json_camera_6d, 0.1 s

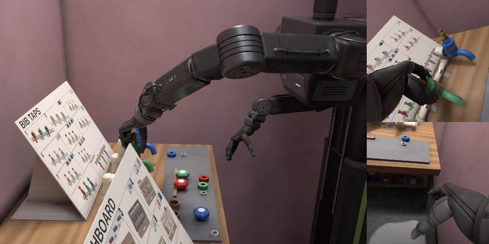R 216 128 1452, 6 97 -23, -89 16 43, 81, tips 13 -10 103, 18 89 104, 3 90 105, -11 90 102, -24 88 86. L -143 77 1141, -1 95 32, 84 18 -51, 36, tips 13 -14 105, 21 -64 106, 6 -63 105, -9 -33 51, -18 -34 46. Camera 570, 3 -94 -33
{"right": {"position": [0.216, 0.128, 1.452], "rotation": [-0.455, -0.174, -0.873, -0.888, 0.156, 0.432], "gripper": 0.081, "thumb": [0.013, -0.010, 0.103], "index": [0.018, 0.089, 0.104], "middle": [0.003, 0.090, 0.105], "ring": [-0.011, 0.090, 0.102], "little": [-0.024, 0.088, 0.086]}, "left": {"position": [-0.143, 0.077, 1.141], "rotation": [0.540, -0.265, 0.799, 0.841, 0.179, -0.510], "gripper": 0.036, "thumb": [0.013, -0.014, 0.105], "index": [0.021, -0.064, 0.106], "middle": [0.006, -0.063, 0.105], "ring": [-0.009, -0.033, 0.051], "little": [-0.018, -0.034, 0.046]}}

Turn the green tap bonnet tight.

{"right": {"position": [0.216, 0.128, 1.452], "rotation": [-0.455, -0.173, -0.873, -0.888, 0.156, 0.432], "gripper": 0.081, "thumb": [0.013, -0.010, 0.103], "index": [0.018, 0.089, 0.104], "middle": [0.003, 0.090, 0.105], "ring": [-0.011, 0.090, 0.102], "little": [-0.024, 0.088, 0.086]}, "left": {"position": [-0.146, 0.075, 1.140], "rotation": [0.062, -0.330, 0.942, 0.998, 0.037, -0.053], "gripper": 0.036, "thumb": [0.013, -0.015, 0.105], "index": [0.021, -0.064, 0.106], "middle": [0.006, -0.063, 0.105], "ring": [-0.009, -0.034, 0.054], "little": [-0.018, -0.034, 0.046]}}
